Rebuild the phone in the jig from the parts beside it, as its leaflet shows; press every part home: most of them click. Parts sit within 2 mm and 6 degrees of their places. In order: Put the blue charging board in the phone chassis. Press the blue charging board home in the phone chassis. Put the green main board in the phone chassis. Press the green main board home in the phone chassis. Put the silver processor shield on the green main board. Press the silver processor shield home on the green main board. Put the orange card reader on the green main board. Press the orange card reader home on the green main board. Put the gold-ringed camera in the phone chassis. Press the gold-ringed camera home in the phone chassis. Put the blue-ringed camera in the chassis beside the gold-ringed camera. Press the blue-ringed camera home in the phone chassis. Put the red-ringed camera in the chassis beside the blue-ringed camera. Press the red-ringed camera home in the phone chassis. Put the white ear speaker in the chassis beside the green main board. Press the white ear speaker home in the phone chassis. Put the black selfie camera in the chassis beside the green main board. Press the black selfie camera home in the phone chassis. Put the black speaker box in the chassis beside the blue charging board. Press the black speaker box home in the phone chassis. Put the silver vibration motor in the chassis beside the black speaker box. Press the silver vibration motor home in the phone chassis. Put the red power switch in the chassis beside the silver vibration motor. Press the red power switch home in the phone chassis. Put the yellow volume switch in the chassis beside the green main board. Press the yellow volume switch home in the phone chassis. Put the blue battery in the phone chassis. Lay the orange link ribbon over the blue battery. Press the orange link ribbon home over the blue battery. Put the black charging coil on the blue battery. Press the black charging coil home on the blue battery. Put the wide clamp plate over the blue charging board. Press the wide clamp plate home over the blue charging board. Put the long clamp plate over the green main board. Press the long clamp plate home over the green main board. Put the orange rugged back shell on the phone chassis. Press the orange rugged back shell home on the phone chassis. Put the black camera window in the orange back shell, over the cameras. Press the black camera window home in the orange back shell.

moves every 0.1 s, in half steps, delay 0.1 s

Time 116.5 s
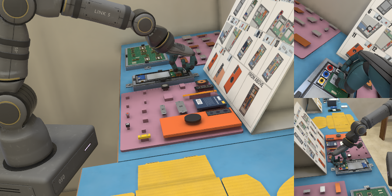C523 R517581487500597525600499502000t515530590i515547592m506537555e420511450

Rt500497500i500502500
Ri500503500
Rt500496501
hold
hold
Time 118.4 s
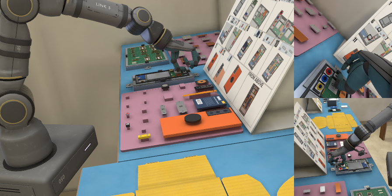C523 R521581487514599501599486502005t515526591i515552592m506537561e420512454

R498512499
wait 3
Rt500498502
hold
Rt501497503
hold
hold
R504498498t501496503
R505486496
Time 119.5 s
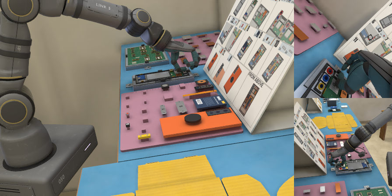C523 R520581487515599500599485502003t514529589i515552592m506537562e420512455

R498470483t501496503
R485456466501498503500
R466454436500498504500t500501500
R449460408t499502499
R438474392500498504500t499502498
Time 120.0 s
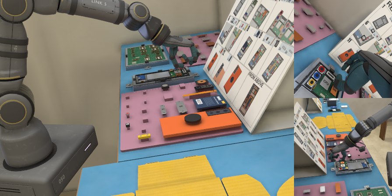C523 R519576482513599500599487503007t515525592i515552592m506537562e416510452

R435486386501498505500
R434496383500498507500
R437500382
R436500384499500506500
R436500384499500506500
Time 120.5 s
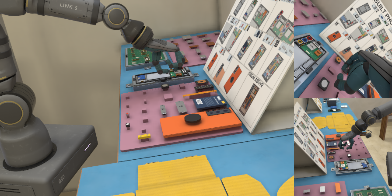C523 R505572460510599501599490504005t515527590i515552592m506537562e399508446

R434500383499498506500
R434500383500498507500
R434504383
R436508384499498506500
R436512384499498506500
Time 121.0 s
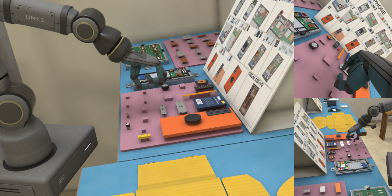C523 R491572436507600501600493505005t515527590i515552592m506537562e386510441

R438514388499498506500
R446520402499498506500
R457522422
R474518453500500504500
hold
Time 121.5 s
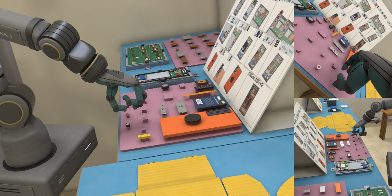C523 R478576415504600501600496506005t515527590i515552592m506537562e380512437

hold
R501500498499500502500
R501500498
hold
R501508498
R501522498
